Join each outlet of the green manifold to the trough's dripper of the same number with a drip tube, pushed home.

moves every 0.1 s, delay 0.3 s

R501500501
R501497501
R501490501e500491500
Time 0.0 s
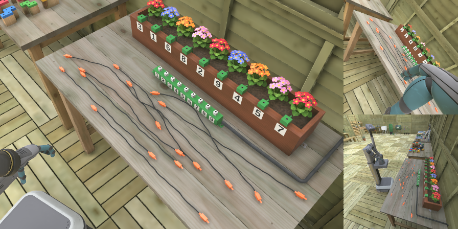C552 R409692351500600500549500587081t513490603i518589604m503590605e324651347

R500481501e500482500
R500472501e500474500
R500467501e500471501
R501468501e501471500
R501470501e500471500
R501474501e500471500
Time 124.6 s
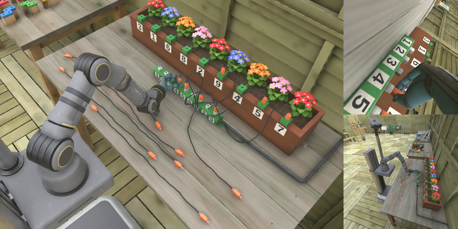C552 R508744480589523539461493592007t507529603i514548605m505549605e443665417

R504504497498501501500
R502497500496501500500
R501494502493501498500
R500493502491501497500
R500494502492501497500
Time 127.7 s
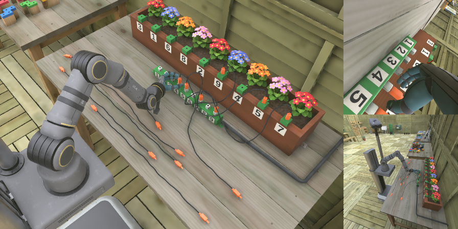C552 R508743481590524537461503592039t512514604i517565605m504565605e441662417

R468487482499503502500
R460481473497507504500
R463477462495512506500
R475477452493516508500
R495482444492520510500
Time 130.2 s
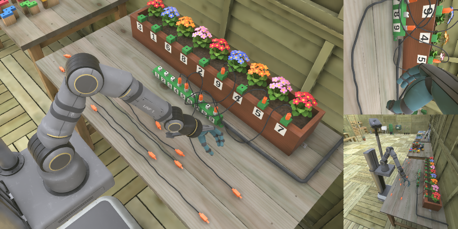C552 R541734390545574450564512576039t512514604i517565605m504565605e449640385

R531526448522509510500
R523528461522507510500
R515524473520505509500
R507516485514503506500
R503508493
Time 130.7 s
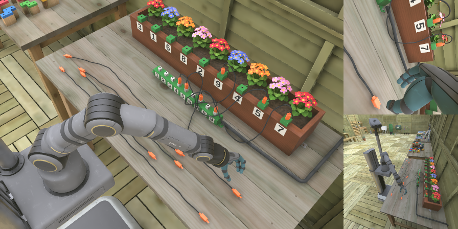C552 R555740368525590465575505566039t512514604i517565605m504565605e464649358

hold
hold
hold
hold
hold
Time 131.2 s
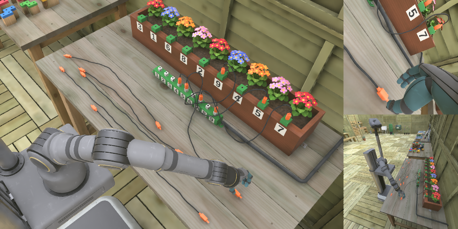C552 R559747362516597481578500563039t512514604i517565605m504565605e468658345

hold
R499500501
hold
hold
R500499501
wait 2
R498507502t500505500i501495500m500495500
R497515502500499500500
R497521503t500505500i500495500m500495500
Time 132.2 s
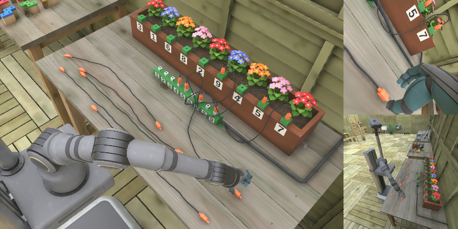C552 R559747362516597481578500563039t512514604i517565605m504565605e468658344

R498522502t500504500i500495500m500495500
R498520501500499500500t500504500i500495500m500495500
R499517501i500495500m500495500
Rt500504500i500495500m500494500
Rt500504500i500495500m500494500
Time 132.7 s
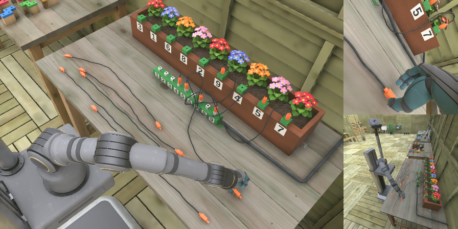C552 R558752363516597481577500564028t513519604i518560605m504559605e469661344

R499503500t500504500i500495500m500494500
Rt500504500i500494500m500494500
R499503499500500501500t500504500i500493500m500494500
Rt500502500i500492499m500494499
R499504499t500499500i500491499m500500499
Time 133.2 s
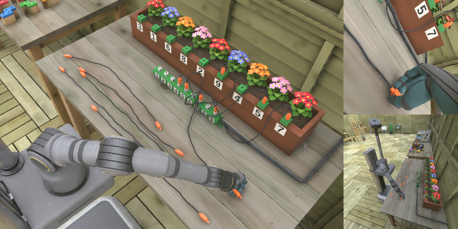C552 R558756363516597481577499564016t513524604i518554606m504551606e470663343

Rt500502500m500498499
R499502499t500509498i500494498m500496499
R499495500501502502500t501516495i499491496m500494498
R498484501502505502500t502519493i499489495m500493497
R497468509504511503500
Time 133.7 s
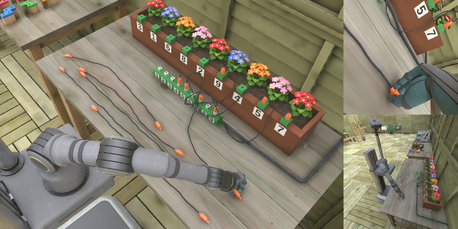C552 R558756363516597482577499564011t513524605i518548607m503548606e470664343

R495455517507516504500t501513496i500492497m501495497
R492452527509520505500t501512497
R489454535511522505500
R487459541512523505500
R485463545513523504500
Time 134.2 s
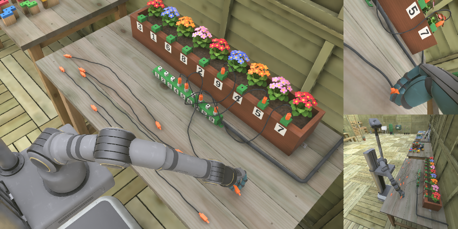C552 R557750364513598483581500559008t513527604i517548606m503547606e468657347

R484466548513522502500
R483468549514522501500
R483470550515521500500
R483471550516521499500
R483471550517520498500
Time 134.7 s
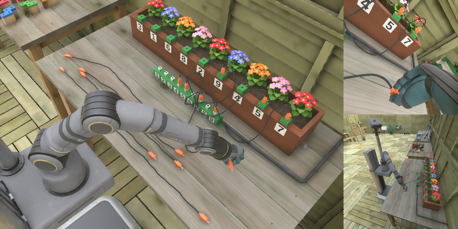C552 R551732381503600498596498529008t513526605i518547606m504547605e460645363

R482471550518519497500
R482471550519517496500
R481472550520516495500
R481473550521514494500
R482473550522512493500
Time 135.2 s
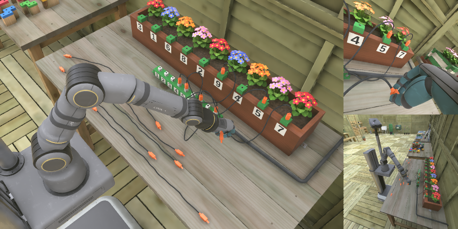C552 R544721401507598519600493500008t513526605i518547606m504547605e449638377

R486473551523510493500
R491475552524508493500
R501478552524505493500t501514495i499493497m500495498
R512483550524503492500
R527490544525501493500
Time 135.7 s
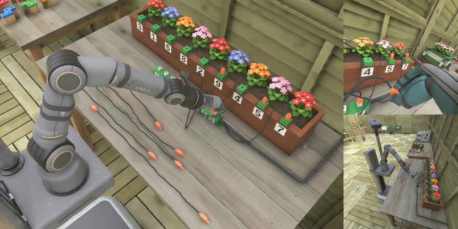C552 R538710420519589541597489480008t513526605i518547606m504547605e437634384

R539497537525499493500t501515495i499491497
R549503529526497494500t501516494i499490496m500494497
R555506522527495494500t502518494i499489496m500493497
R558509516527494495500
R557509511526492496500
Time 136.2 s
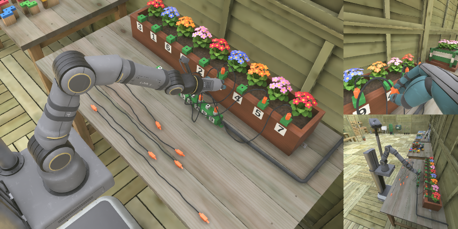C552 R541703440529569566595488471008t513527604i518548606m504547606e444637384

R548508505525492496500
R537505500522492497500
R524502496516495497500
hold
R506500497504499499500t501514495i500490496m500494497
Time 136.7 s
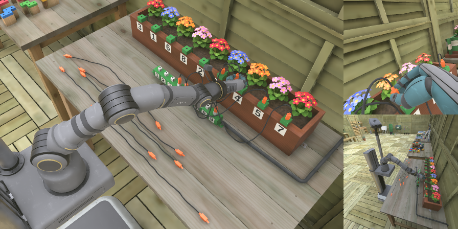C552 R563706452525539589597493476008t513527604i517548606m503547606e470657374

Rt500512496i500492497m500495498
hold
hold
R499509499498501499500
R498518498497502498500
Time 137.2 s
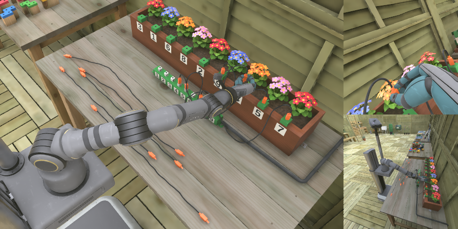C552 R569706451522525594598494479008t513527604i517548606m503547606e477669367

R498520499
R499517499498501499500i500491497
R500513500
R500512500
hold
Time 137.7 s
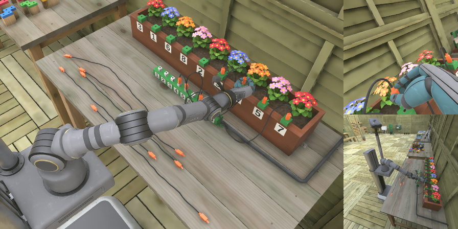C552 R569710450523527594597492478008t513527604i517548606m503547606e477669368

R500505500
Rt501514496i499490496m501493497
Rt501515495i499488496
Rt501517494i499487495
hold
